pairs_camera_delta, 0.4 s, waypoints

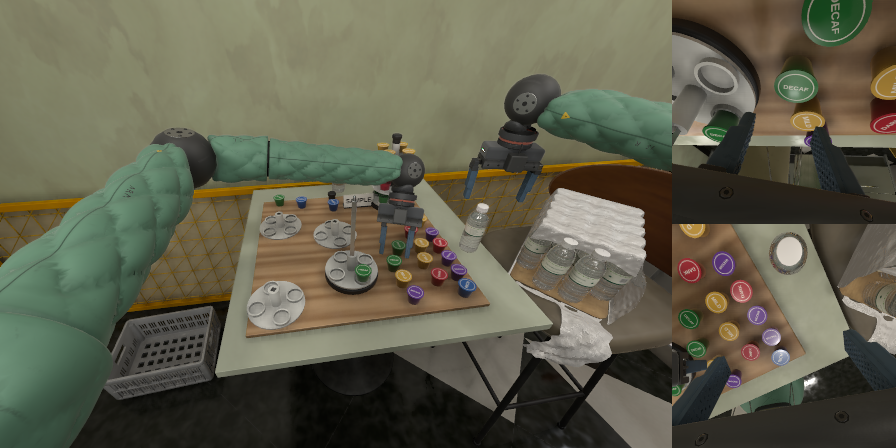R 377 -70 639, 0 81 59, 99 8 -11, 110. L 154 72 704, -12 98 13, 97 14 -21, 54. Base. Camera 565, 0 -81 -59

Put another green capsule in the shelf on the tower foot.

R: position x=+0 y=+0 z=+0 rotation rx=+0.1 ry=+0.0 rz=+0.0 | L: position x=+8 y=+2 z=+18 rotation rx=-3.6 ry=-0.3 rz=+1.4 | base forward=+0 left=+0 turn_left=+0.0
